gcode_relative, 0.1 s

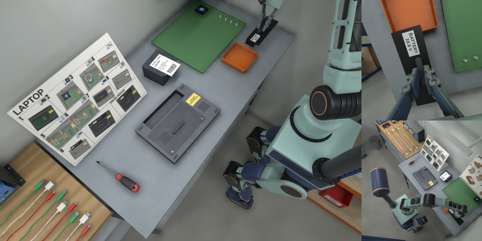R 414 -372 101, -1 1 -100, 100 0 -1, 13. Base. Camera 179 574 884, 27 -36 -89, -79 -61 0

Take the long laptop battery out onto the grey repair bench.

G91 G1 X0.1 Y-1.4 Z-10.3 A0.0 B0.0 C0.0 S0.3
